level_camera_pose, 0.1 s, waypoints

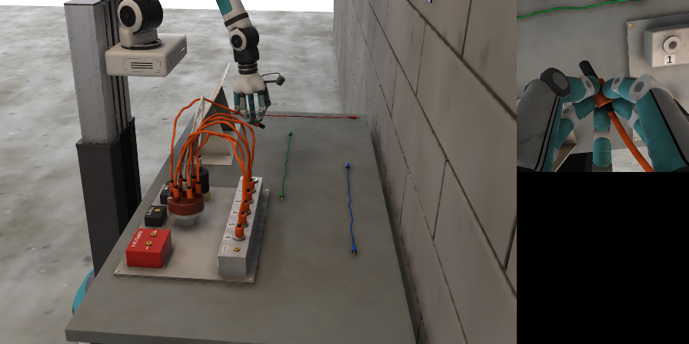R -11 613 1706, 11 99 -3, -91 9 -39, 19, tips 0 -18 146, 13 -4 146, 10 14 146, -11 14 146, -15 -5 146. Base. Camera 832, 0 42 91, 100 0 0
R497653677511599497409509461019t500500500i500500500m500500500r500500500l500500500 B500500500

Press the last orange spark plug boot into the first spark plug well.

R497633672490598484412484455005t500505498i493503496m495494496r505494496l507502497
